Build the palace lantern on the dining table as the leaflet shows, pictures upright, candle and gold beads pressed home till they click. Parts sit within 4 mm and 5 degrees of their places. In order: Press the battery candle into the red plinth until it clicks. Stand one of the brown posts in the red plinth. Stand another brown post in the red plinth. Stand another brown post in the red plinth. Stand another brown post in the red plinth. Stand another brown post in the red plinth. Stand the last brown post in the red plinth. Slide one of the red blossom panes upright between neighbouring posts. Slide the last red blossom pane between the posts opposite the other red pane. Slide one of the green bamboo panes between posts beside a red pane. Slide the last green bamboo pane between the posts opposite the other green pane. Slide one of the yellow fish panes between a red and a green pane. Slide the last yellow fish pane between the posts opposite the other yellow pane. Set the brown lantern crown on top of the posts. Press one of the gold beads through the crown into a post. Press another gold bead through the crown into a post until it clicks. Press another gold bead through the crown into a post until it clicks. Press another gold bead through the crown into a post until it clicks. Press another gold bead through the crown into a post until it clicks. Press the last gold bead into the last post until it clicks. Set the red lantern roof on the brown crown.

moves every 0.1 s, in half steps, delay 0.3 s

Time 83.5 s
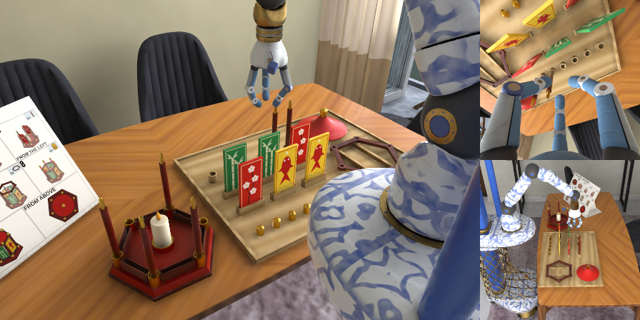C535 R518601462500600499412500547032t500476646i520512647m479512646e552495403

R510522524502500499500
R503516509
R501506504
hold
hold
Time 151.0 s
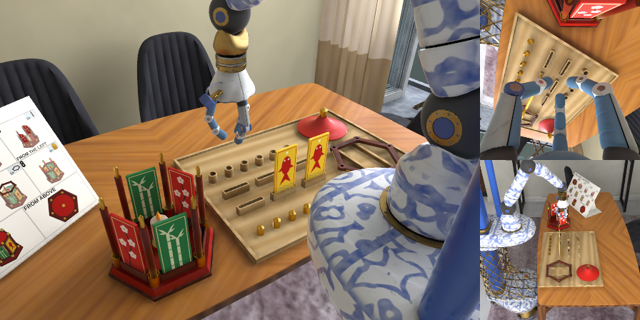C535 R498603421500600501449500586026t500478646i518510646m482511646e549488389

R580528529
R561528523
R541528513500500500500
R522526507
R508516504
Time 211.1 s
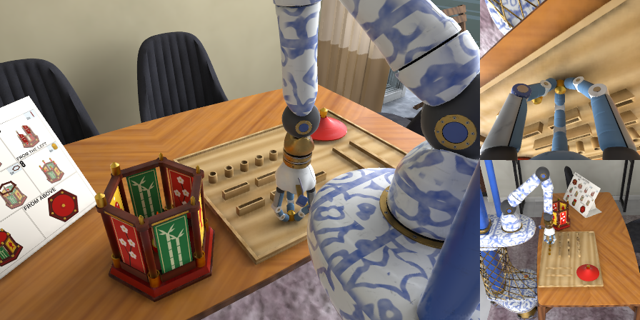C535 R529651408500600500412500548015t500485647i514508647m487508647e527507400

R499464498i489493493m513492492
R491442493i488493493
R481428488e611434497
R468420480e606440489
R450420473
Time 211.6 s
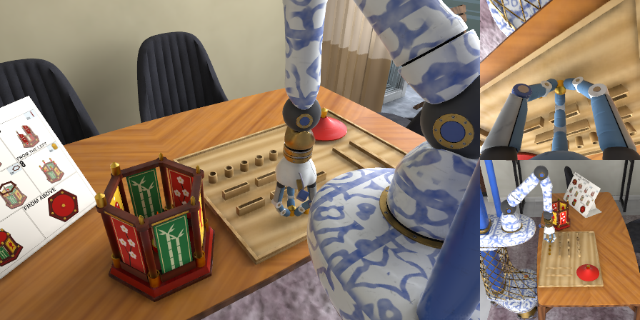C535 R529644408500600500412500548012t500487646i513507646m488507646e537499399

R436426463
R428432457
R423440455
R418444452
R413448452
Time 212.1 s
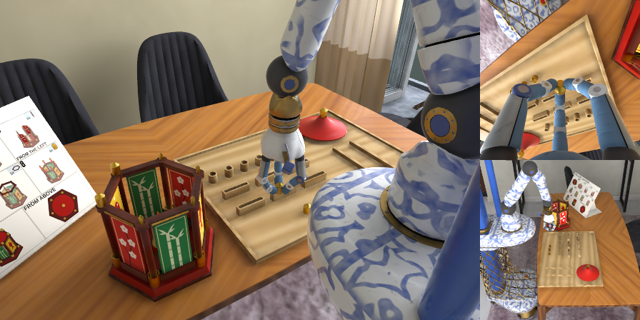C535 R516622401500600501412499548012t500487646i513508646m488507646e553487392

R413452450
R414456447
R417456444
R420456441
R421458438t500510495i489494494m512492493
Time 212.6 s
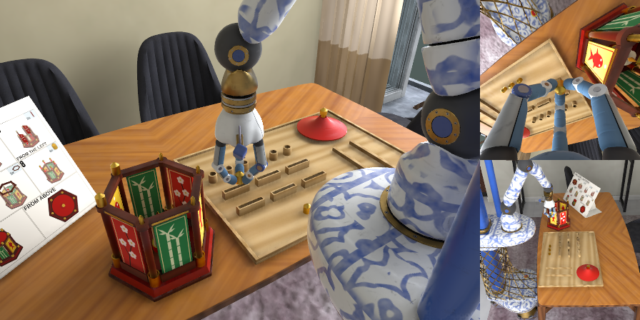C535 R494607388500600501412500548012t500487646i513508646m488507646e549486385

R419464437e462516494
R419470437
R425484441
R436500448
R448520461
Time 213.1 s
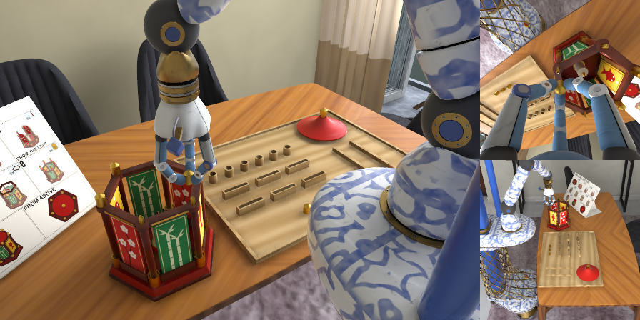C535 R472595372500600500412500548012t500487646i513508646m488507646e538490382

R466536474
R481542488
R494536494
R499520498
hold
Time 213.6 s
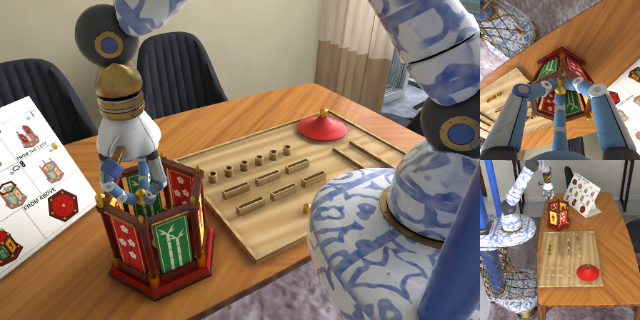C535 R458598362501600500412500548012t500487646i513508646m488507646e527496380

hold
hold
hold
R500504500
R498506501
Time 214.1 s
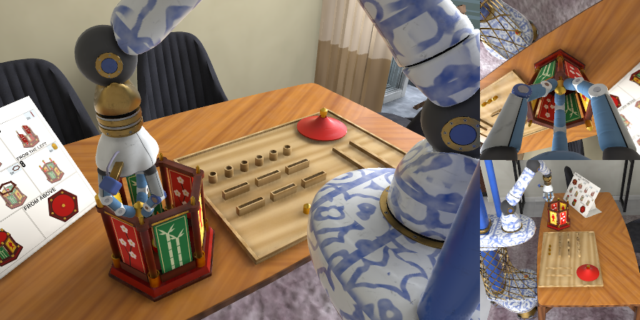C535 R457602361500600500412500548012t500487646i513508646m488507646e524498380

R498510501
R500512500
R500512500
R500512500
R500514500
R500514500
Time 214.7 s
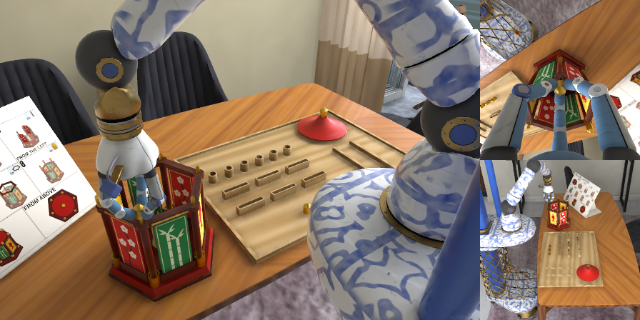C535 R457604361500600500412500548012t500487646i513508646m488507646e523499381

R500514500
R500514500
R501514502
R501516502
R501516502
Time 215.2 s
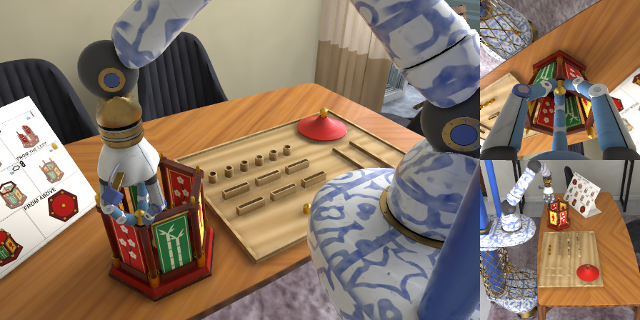C535 R457607361500600500412500548012t500487646i513508646m488507646e522500381

hold
Rt500510495i490493495m512491493
hold
Rt500509496i491494496m510492494
R500510500t500504498i496497498m505496497
R500506500t500499500i500501500m500500501
R500504500i501501500m499500500
R501502502t500499500i501501500m499501500
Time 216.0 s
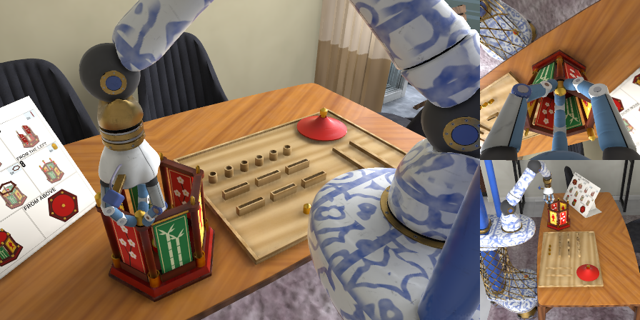C535 R457608361500600500412499548012t500487646i513508645m488507646e522500381

Rt500498500i502501500m498501500
R500498500t500496500i503502500m497502500
R500488500t500492500i506503500m494504500
R502474499
R506458504i503501501
R511444509t500498501
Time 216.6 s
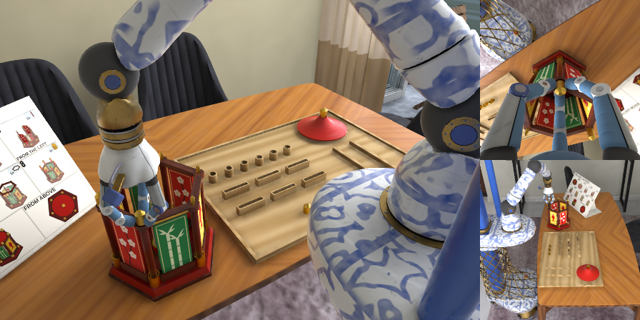C535 R457607361500600500412500548021t500482646i516510646m484509646e522499381

R525450517
R540466529e550470510
R555486542e555470513
R568506555
R578524560
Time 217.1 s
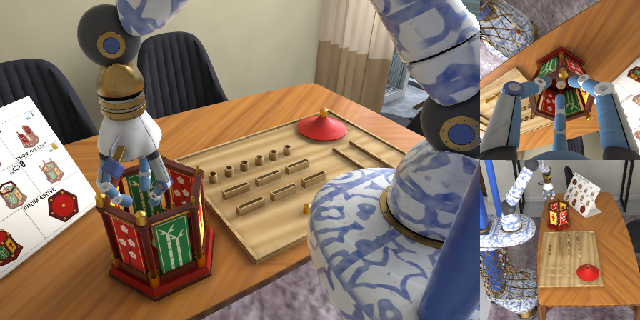C535 R460595363500600500412499548031t500476647i520512647m480512646e529494380

R579538562
R579546562
R576548560
R578550560
R579552557
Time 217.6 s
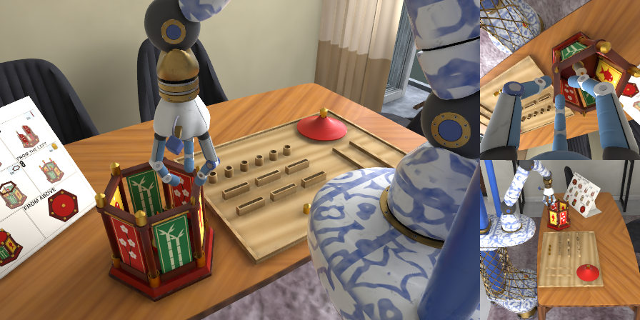C535 R480599379499600500412499548031t500476647i520512647m480512646e546486383

R580552553
R581552550
R582554548
R583554545e522508528
R583556545
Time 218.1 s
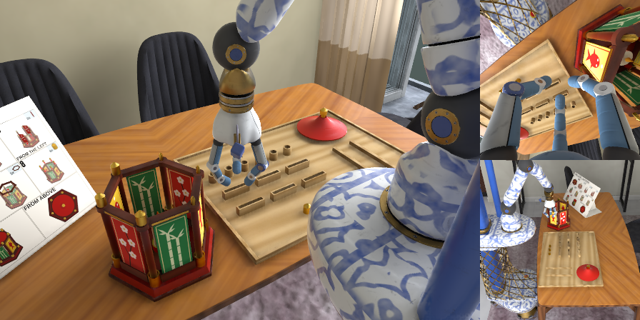C535 R502612394499600500412499548031t500476647i520512647m480512646e552486388

R581558546
R578560543
R576562541
R566560537
R553556530
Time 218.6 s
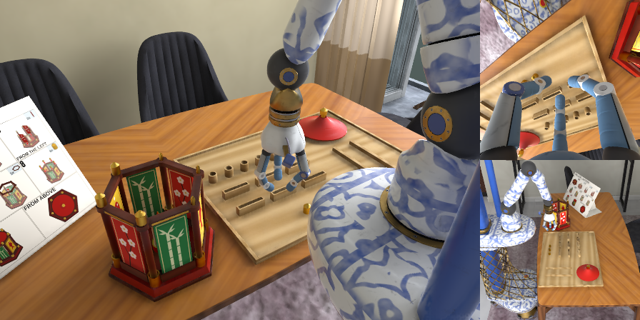C535 R524627406499600499412500548031t500476647i520512647m480512646e555491399

R534548520
R517538511
R506524504
R501512502
hold
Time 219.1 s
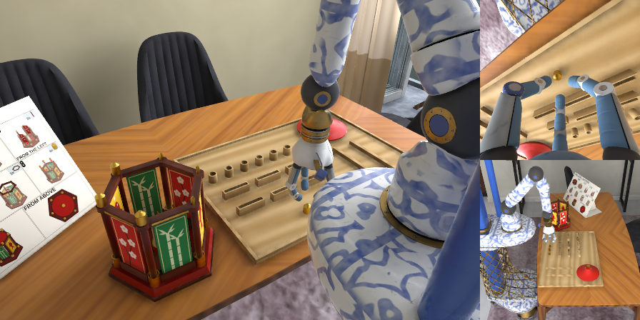C535 R539641414499600499412500548031t500476647i520512647m480512646e547499406

hold
hold
R499520498
R497538497
R497540497
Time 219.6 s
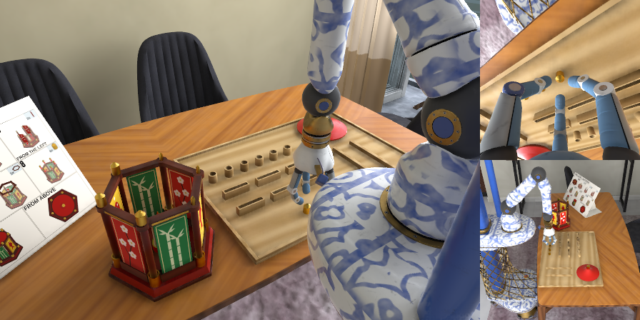C535 R539643414500600500412500548031t500476647i520512647m480512646e544500406

R500532500
R502518499
R500508500
hold
hold
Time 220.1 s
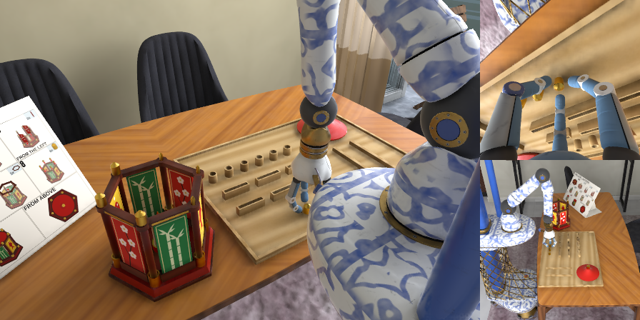C535 R539650414500600500412500548031t500476647i520512647m480512646e533507406

R502504499t500504500i498499500m502499500
Rt500509500i493496500m506496500
R499506498t500502499i498499499m501499499
R499506498t500505497i493496497m506496497
Rt500505500i497498500m503498500
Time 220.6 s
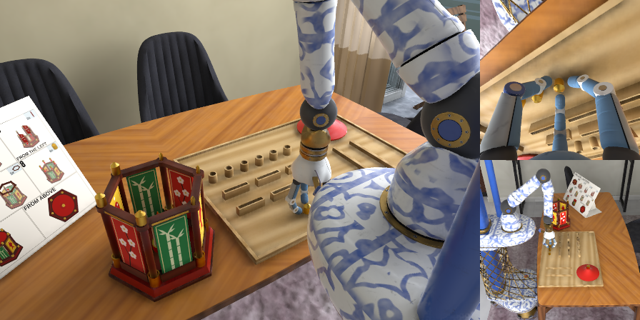C535 R539650414500600500412500548025t500480647i518511647m482511646e533508406

R502502499t500503501m501499501
R500500500t500497501i503501501m501499502
R500498500m503498501
R497484499t500501500i499500500m500501500
R492466496t500507498i493496497m504498497
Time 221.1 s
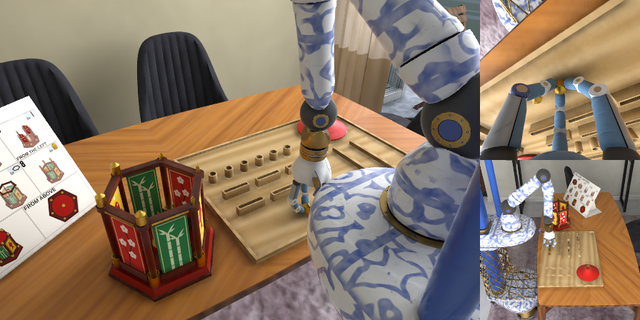C535 R539650414500600500412500548017t500485647i514508646m485508646e532508406

R473452497t500502500i499500500m502499500
R452442496i501500500m500500501
R435438495t500503499i497498499m504498498
R423440493t500501500i500500501m501499500
R415442492i499500500m501499500
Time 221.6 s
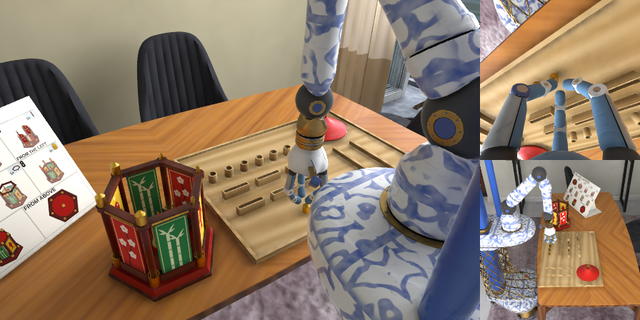C535 R534641414500600500412500548012t500486646i512507645m488507646e542501405

R411446493t500504499i495498498m506497498
R409448493t500499500i500500501m500500501e507492491
R408450492t500503499i496497498m504498498
R408450492t500498502i502501502m496502502
R406452492t500499501
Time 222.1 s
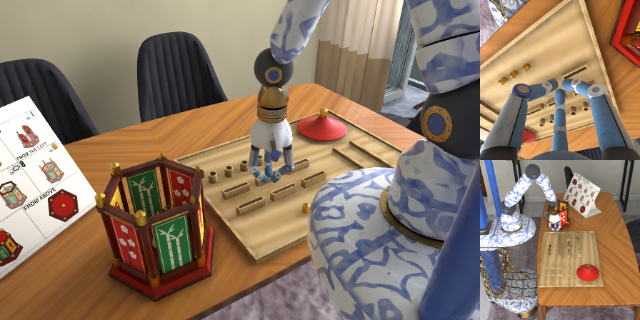C535 R513624413500600501412500548005t500489645i510506645m492505645e553493401

R406452492
R406452490
R406454490
R406456490
R408462492
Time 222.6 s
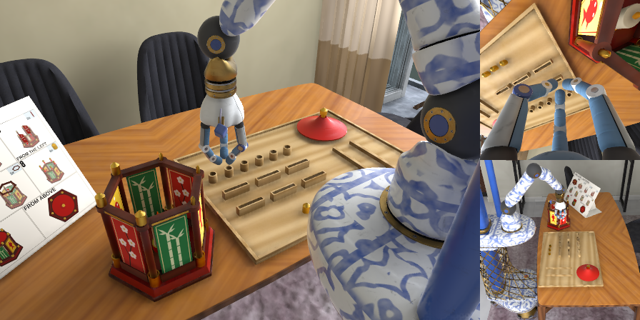C535 R485609411500600500412500548010t500487646i511507647m489506647e546494399

R415468492
R428482493e461528503
R444496496
R466512499
R485520499
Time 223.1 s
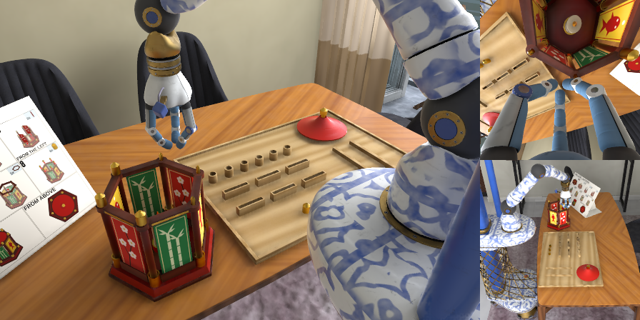C535 R462599409500600500412500548010t500487646i511507647m489507647e534501400

R496514499
hold
R500504500500498500500
hold
hold
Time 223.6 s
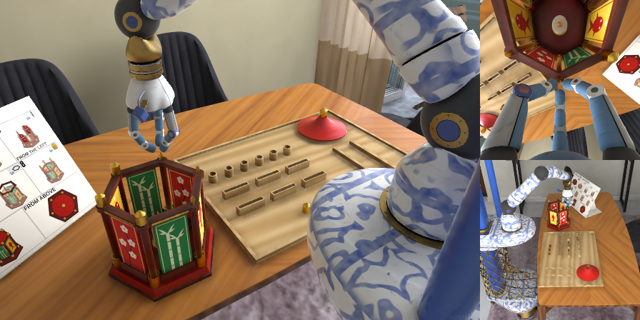C535 R457601408500600500412500548010t500487646i511507647m489507647e530505400

hold
R513490500t500497500i502501500m497501500
R526480502t500492500i507504500m493504500
R553490505t500490500i509505500m491505500
R574510506
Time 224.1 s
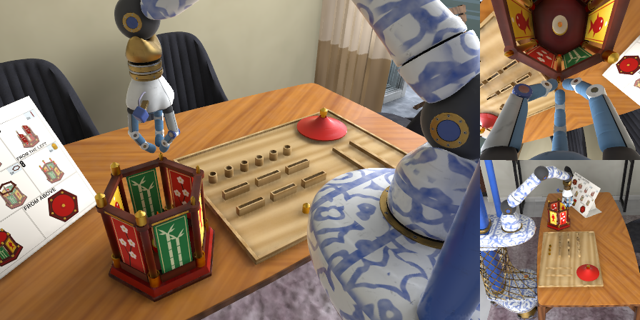C535 R458601408500600500412500547011t500486646i512507647m488507647e531504400

R590528509
R598540508
R600546508
R600550508e547480501
R598552508e544484504
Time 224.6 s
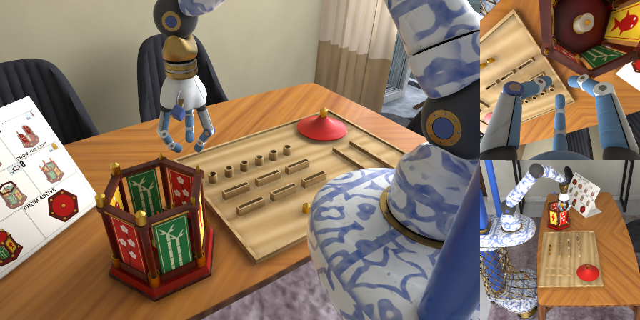C535 R475603410499600500412499547031t500477646i520512647m480511647e541497399

R597554511e537488502
R596554509e532492502
R596554507e529494505
R596556507e523498507
R596558507e516502509
